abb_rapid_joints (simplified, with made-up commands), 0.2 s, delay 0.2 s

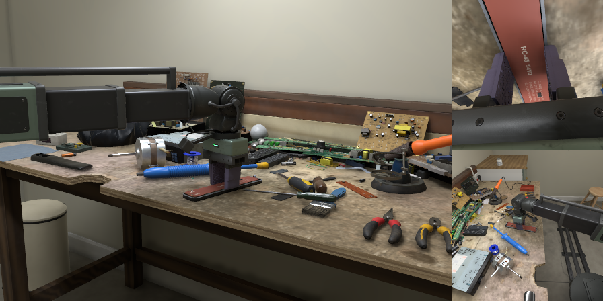R joints 26 120 120 0 -90 -13, 625 -281 21, 0 0 -100, 22 97 0, 37. Torso joints 494. Camera -211 -831 315, 82 53 -22, 55 -83 2
MoveAbsJ [26.1,119.7,119.7,0.1,-89.8,-13.2], v10, fine, tool0;
g_MoveTo 37.5;
Set_torso [493.6];

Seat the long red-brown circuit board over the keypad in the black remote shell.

g_MoveTo 48.4;
